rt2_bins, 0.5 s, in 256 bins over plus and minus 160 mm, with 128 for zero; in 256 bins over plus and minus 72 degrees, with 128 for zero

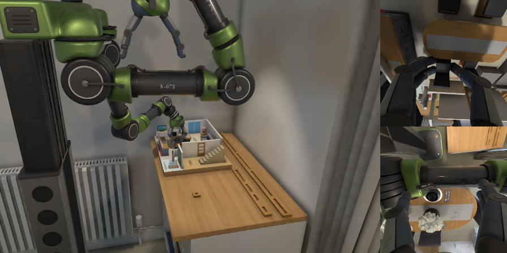R 243 -238 1540, 0 0 -100, 100 0 0, 126, tips 0 -75 146, 12 74 147, -12 74 147. L 446 531 926, 0 -17 -99, 100 0 0, 22, tips 0 19 145, 12 -20 146, -12 -20 147. Base. Camera 169 -982 1636, 21 90 -37, 97 -22 1

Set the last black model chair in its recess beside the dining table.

0 128 128 128 128 128 128 0 128 128 128 128 128 128 128 128 128 128 127 128 128 128 128 241 128 128 128 128 128 128 128 128 128 128 128 128
